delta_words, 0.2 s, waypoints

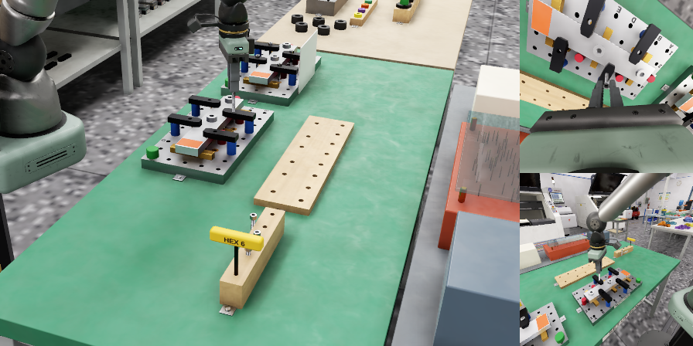R -44 590 1429, 1 100 -1, -24 1 97, 11. Base. Camera 1547, 1 50 87, 100 -3 0

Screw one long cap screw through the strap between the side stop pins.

R down 3 close 11 B500500500
